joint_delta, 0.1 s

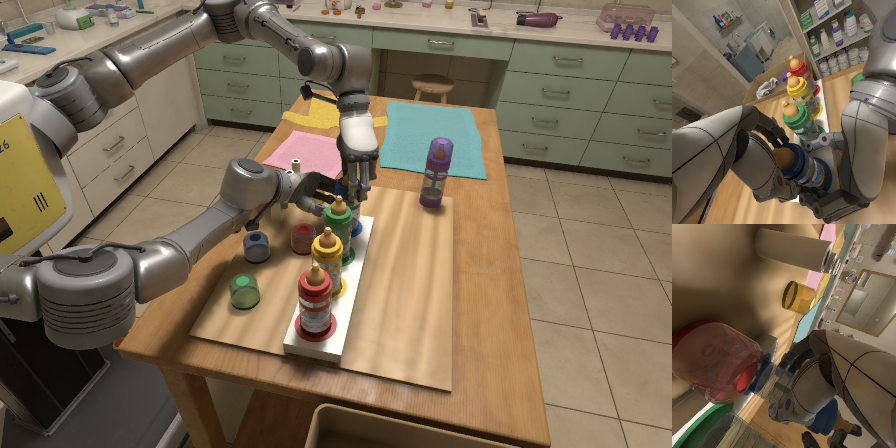R joints 88 6 -90 82 16 -44 4, 654 328 939, 92 11 -39, -19 96 -19, 49, tips 13 16 134, 25 81 135, 6 80 135, -11 77 132. L joints 97 80 -92 98 123 -51 -26, 665 329 1009, -2 1 -100, -57 82 2, 58, tips 13 -14 134, 25 -88 136, 7 -88 136, -11 -44 71. Torso joints 626. Base. Camera 858 -357 1499, -24 73 -64, 94 33 2

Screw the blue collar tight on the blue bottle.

R501500500500501500499485t499525495i498487498m500492498r500496499 L573530379612282614873501t500500500i500500500m500500500r500500500 B500500500
